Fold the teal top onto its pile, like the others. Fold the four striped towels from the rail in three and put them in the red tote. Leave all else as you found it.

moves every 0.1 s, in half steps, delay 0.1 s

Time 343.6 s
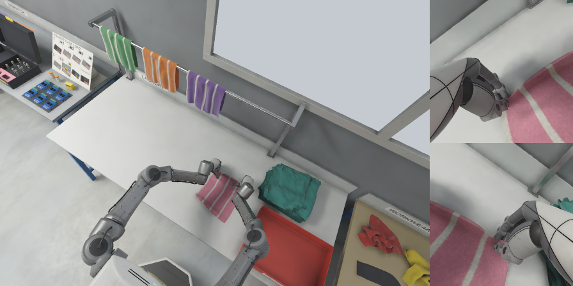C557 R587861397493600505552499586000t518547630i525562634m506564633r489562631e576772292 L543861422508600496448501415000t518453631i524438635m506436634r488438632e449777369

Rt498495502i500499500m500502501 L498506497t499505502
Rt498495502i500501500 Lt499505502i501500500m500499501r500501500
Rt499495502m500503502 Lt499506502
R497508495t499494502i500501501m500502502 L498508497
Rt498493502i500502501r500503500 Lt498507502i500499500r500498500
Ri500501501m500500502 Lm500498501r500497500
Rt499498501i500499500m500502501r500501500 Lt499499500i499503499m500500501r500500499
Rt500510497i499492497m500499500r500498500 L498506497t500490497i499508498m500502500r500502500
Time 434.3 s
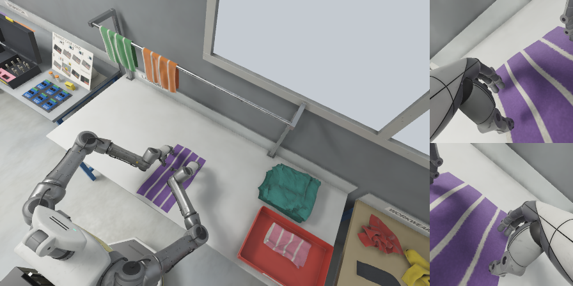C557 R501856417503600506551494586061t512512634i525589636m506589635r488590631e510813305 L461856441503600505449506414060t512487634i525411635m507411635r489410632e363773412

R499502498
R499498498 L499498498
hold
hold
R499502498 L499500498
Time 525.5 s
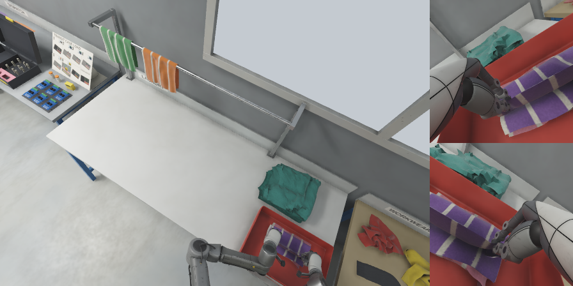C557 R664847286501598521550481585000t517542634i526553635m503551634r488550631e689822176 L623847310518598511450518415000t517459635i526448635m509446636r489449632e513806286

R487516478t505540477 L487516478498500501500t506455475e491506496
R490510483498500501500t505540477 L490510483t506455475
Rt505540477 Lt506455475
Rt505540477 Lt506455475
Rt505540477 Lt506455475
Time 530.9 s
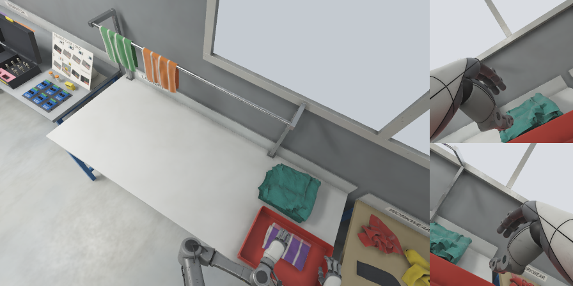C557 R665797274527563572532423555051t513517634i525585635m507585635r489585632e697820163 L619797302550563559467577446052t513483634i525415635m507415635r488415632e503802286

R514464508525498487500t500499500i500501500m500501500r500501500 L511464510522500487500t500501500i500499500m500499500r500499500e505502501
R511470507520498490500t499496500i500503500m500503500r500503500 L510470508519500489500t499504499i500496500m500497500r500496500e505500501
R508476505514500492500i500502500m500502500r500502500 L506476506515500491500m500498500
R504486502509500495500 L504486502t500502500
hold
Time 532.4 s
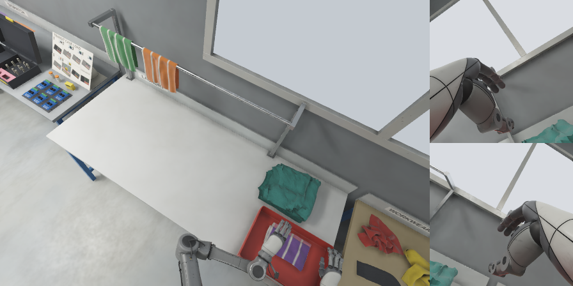C557 R663787283533544584522410538061t512512634i525589635m507589635r489590632e692820165 L616787311557544570477590462061t512488634i525410635m507411635r488410632e499803291

L496498498 B505532500
B506535500
B507538500
B508542500
B508546500
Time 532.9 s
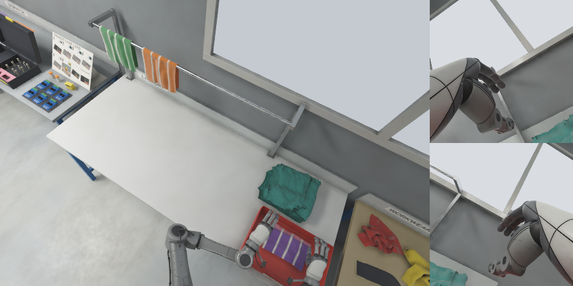C557 R649787295533544584522410538061t512512634i525589635m507589635r489590632e679820177 L602787323557543570477590463061t512488634i525410635m507411635r488410632e486803303

B508549500
B509552500
B510555501
B510558501
B510560500
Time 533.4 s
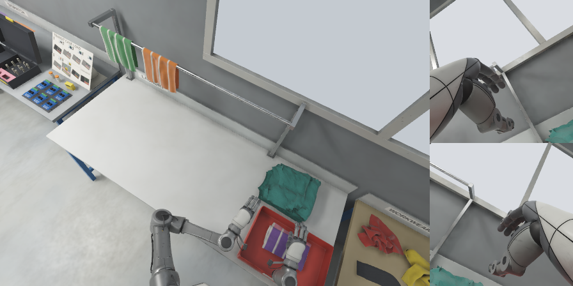C557 R628787314533544584522410538061t512512634i525589635m507589635r489590632e659820195 L581787342556543570477590462061t512488634i525410635m507411635r488410632e466803320

B511563500
B512566500
B512567500
B512569500
B512570500
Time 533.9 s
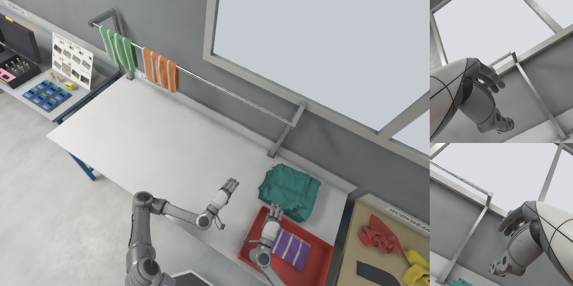C557 R602787337533544584522410538061t512512634i525589635m507589635r489590632e633820218 L554787365557544570477590462061t512488634i525410635m507411635r488410632e440803343

B513572500
B513574500
B513575500
B513575501
B514576501
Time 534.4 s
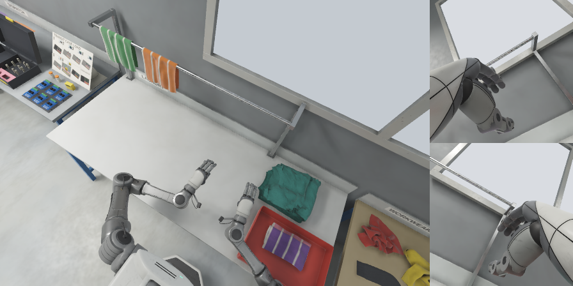C557 R572787363533544584522410538061t512512634i525589635m507589635r489590632e603820243 L524787391557544570477590462061t512488634i525410635m507411635r488410632e410803369

B514577500
B513577500
B513577500
B513576500
B514576500
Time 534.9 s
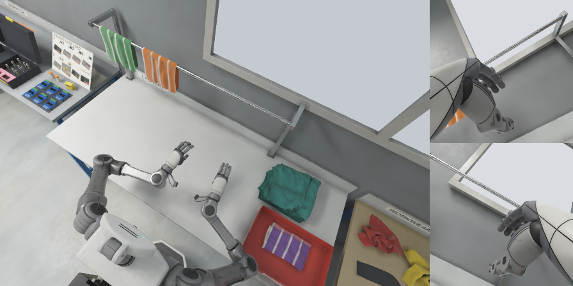C557 R540787390533544584522410538061t512512634i525589635m507589635r489590632e572820271 L493787418557543570477590462061t512488634i525410635m507411635r488410632e379803396

B513575500
B513574500
B513573500
B513572501
R499498498 B512570501
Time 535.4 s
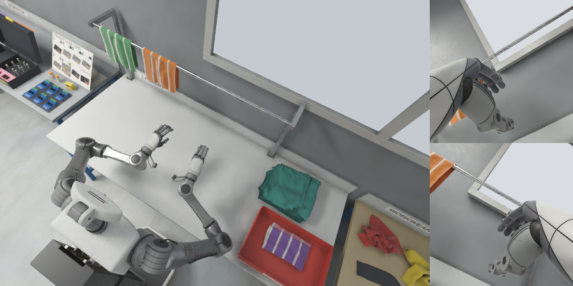C557 R510787417533544584522410538061t512512634i525589635m507589635r489590632e542820297 L463787445556543570478590462061t512488634i525410635m507411635r488410632e349803423

B512568500
B512567500
B511564500
B511562500
B510559500
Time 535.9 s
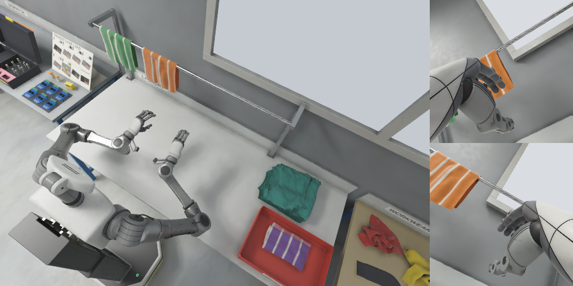C557 R483787441533544584522410538061t512512634i525589635m507589635r489590632e514820322 L435787469556544570478590462061t512488634i525410635m507411635r488410632e321803447

B510557500
B509554500
B509550500
B508547500
B508544500
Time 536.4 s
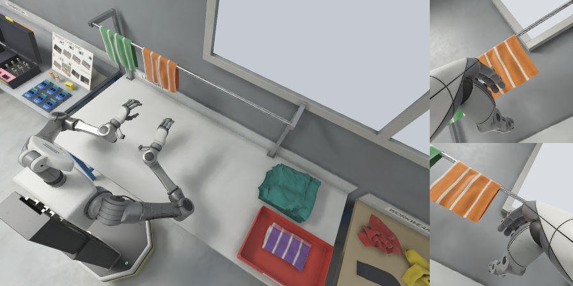C557 R460787460533544584522410538061t512512634i525589635m507589635r489590632e491820342 L413787488556543570478590462061t512488634i525410635m507411635r488410632e298803466

B507541500
B507537501
B506534500
B505530500
B505526500
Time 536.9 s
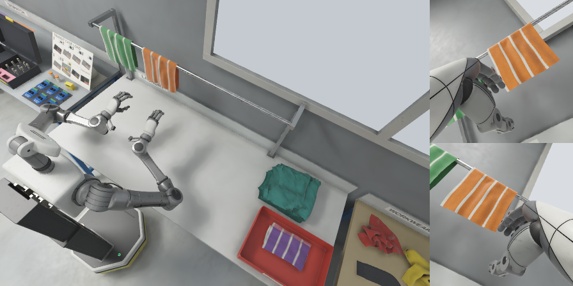C557 R445787474533544584522410538061t512512634i525589635m507589635r489590632e475820356 L397787502556544570478590462061t512488634i525410635m507411635r488410632e282803480

B504522500
B503518500
B502514500
B502510500
B501506500
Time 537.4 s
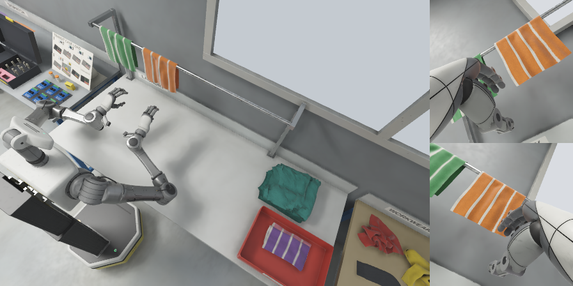C557 R437787480533544584522410538061t512512634i525589635m507589635r489590632e466820363 L390787508556543570478590462061t512488634i525410635m507411635r488410632e273803488

hold
hold
R511498503507500496500 L517498501507500496500
R523496512515500491500t500501500 L531500509514500492500i500501500r500501500
R532498518521500488500 L542502517519500489500
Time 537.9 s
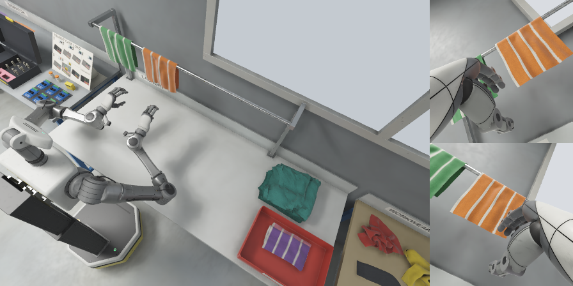C557 R438787482533540585520409535061t512512634i525589635m507589635r489590632e465820364 L391787509557540572479591465061t512488634i525410635m507411635r488410632e273803489

R536498521523500488500 L549502515522500487500
R537498523525500487500e501500497 L551500516524500486500e550510503
R538496524524500486500i500499500 L552500518526500485500e551504504
R538496524526500485500 L550500522526500485500t500499500e553502503
R534496526526498485500 L547502524524502486500
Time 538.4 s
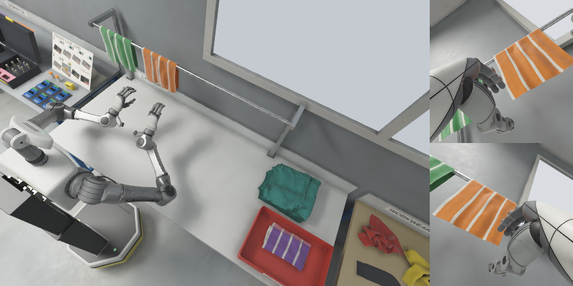C557 R448785488538517591509401515060t512513634i525589635m507589635r489590632e465821362 L405787515560516578492599486061t512488634i525411635m507411635r488410632e285807489

R531496528524498486500 L539500523525502487500
R526496529522500487500 L531500526525500487500
R519496528523500488500 L523498528522500487500
R515494529522500487500 L516498528522502487500
R514494527524500486500 L515496529524500486500
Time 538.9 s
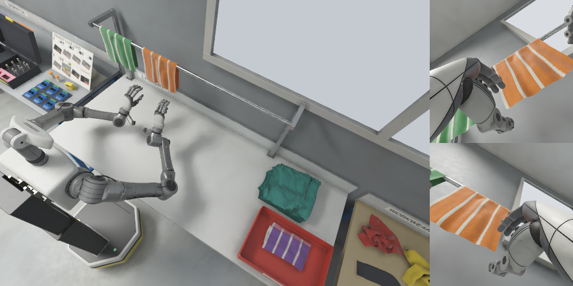C557 R456784496538491592496400492060t512513634i525588635m507589635r489590632e466817369 L414786522561491579505600508060t512487634i525411635m507411635r488410632e298807489

R514496527526500485500 L514496527524500486500
R515496526524500486500 L514494527524500486500
R514494527522500487500 L514494527524500486500
R513494525521500488500 L514492524521500488500
R513492525519500489500 L512492523518500492500
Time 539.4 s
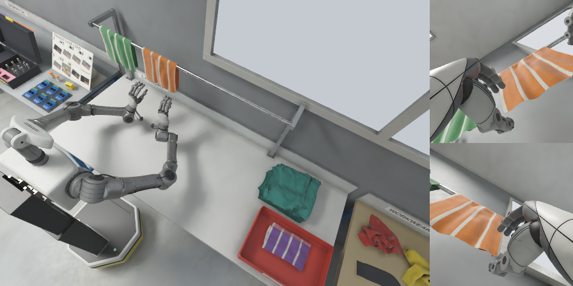C557 R460782504535465587483406470060t512513634i525588635m507589635r489590632e464812382 L419784530558465573518593531060t512487634i525411635m507411635r488410632e310804489

R512490523514500492500 L512490523515500494500
R512488523509500495500t500501500m500499500r500499500 L512488523510500494500t500499500i500501500m500501500r500501500
R513484522505500497500t500504500i500497500 L513482522t500496500i500503500m500502500
R513480522t500501500i500499500 L513480522502498499500t500499500i500501500
R512476523t500504499i500497500m500498500r500499500 L512476523502498499500t500496500i500503500m500502500r500501500
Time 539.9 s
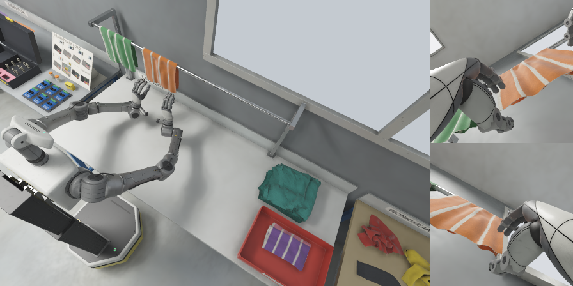C557 R464779510531454583477411460057t513515634i525587635m507589635r489589632e460807394 L422781536556454569523589540057t513485634i525413635m507412635r488411632e321800488

R512474523500500500500t500500499i499500500r500498500 L511476522t500500499i500501500m500501500r500502500
R509476520i500501500 L508476518
R505480513i500501500 L505480513t500501500i500499500
R502488503
R499494498t500500501 L499492498
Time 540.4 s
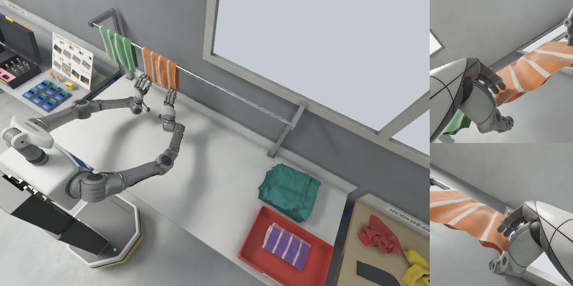C557 R467774516531454583477411460056t513515633i525587635m507587635r489587632e459802400 L425776542556454569523588541055t513485634i525414635m506413636r488413632e327797488

R498496497502502499500
hold
R497498499500500500500
hold
R498496497
L496498498
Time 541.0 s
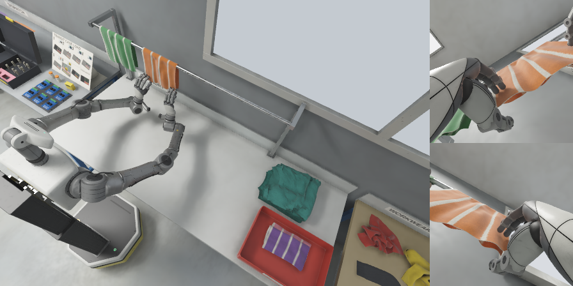C557 R467774516532454583477412460056t513515634i525587635m507587635r489587632e459802401 L425776542556454569523588540055t513485634i525413635m506413636r488413632e327796488

hold
hold
hold
R496494500t500501500r500497500 L495492499t500499500i500501500r500502500
R495490503t501509499i500495500m500498500r500495500 L496488500502502499500t501491499i499505500m500503499r500505500
R497488502t500501500i500499500m500499500r500499500 L497488502t500499500i500501500m500502500r500501500
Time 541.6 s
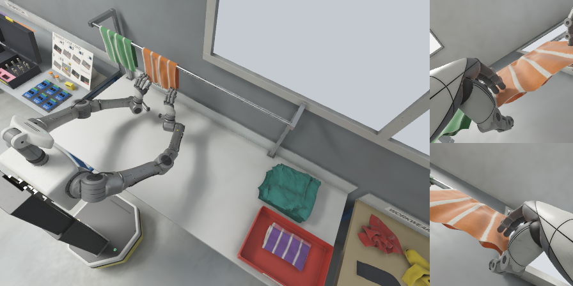C557 R467773516532454583477412460055t513516634i525587635m507587635r489586632e459802401 L425775542556454569523588541055t513484634i525414635m506413635r488414632e326796488

R498488501t500503500i500496500m500495500r500497500 L497488499t500497500i500504500m500505500r500503500
R499488498t500502500i500495500m500495500r500496500 L497490499t500498500i500505500m500504500r500504500
R499490498t501504500m500495500r500495500 L497490499i500505500m500505500r500505500
Rt501504500i500495500m500495500r500495500 Lt501496500i500505500m500505500r500505500
R499494498t500505500m500498500r500495500 Lt500499500i500501500m500501500
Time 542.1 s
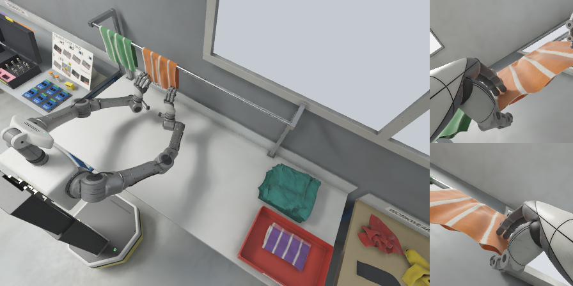C557 R467771517532454583477412460042t514522634i525579635m507581635r489580632e459801401 L425773542556453568524588541042t514478634i525421635m506420635r488420632e326795489

Rt501516497i499491499m500495499r500495500 L498496497t501490498i499506499m500502499r500505500
Rt500501500i500498500m500498500r500498500 Lt500500501i500501500m500501500r500502500
R496498498t500501500i500498500m500499500r500498500 Lt500498500i500503500m500504500r500502500
Rt500509498i500494499m500496500r500496500 Lt500493499i500504500m500502500r500503500
Rt502522494i499488497m500493498 Lt502473492i499515496m500507498r500504500
